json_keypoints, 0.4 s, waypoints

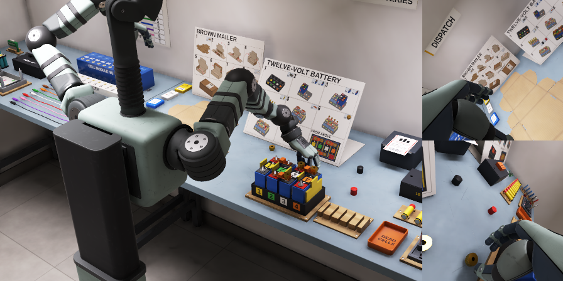R 567 -227 57, 0 0 -100, 0 -100 0, 30, tips 12 18 104, 20 61 105, 5 61 106, -8 34 55. L 434 360 401, 0 0 -100, -100 0 0, 81, tips 13 10 103, 18 -89 104, 3 -89 105, -11 -90 102. Base. Camera -822 -1018 1087, 66 57 -50, 63 -78 -6
{"right": {"points": [566.7, -226.6, 177.0, 567.3, -201.7, 56.9, 567.1, -251.7, 57.0], "thumb": [12.3, 17.9, 104.4], "index": [19.7, 60.6, 105.0], "middle": [5.4, 60.5, 105.5], "ring": [-8.1, 33.7, 55.2]}, "left": {"points": [433.7, 360.3, 520.6, 383.3, 360.1, 400.6, 483.9, 360.1, 400.5], "thumb": [12.6, 10.3, 103.3], "index": [17.7, -89.0, 104.3], "middle": [3.4, -89.5, 105.3], "ring": [-10.5, -90.1, 102.1]}, "base": [0.0, 0.0, 0.000]}

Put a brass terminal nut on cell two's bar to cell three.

{"right": {"points": [566.6, -226.8, 138.8, 566.9, -201.8, 18.8, 567.0, -252.1, 18.8], "thumb": [12.0, 17.6, 104.4], "index": [19.8, 61.4, 105.0], "middle": [5.4, 61.5, 105.5], "ring": [-8.1, 33.6, 55.3]}, "left": {"points": [434.6, 360.1, 520.4, 384.1, 359.9, 400.5, 484.7, 359.9, 400.3]}}
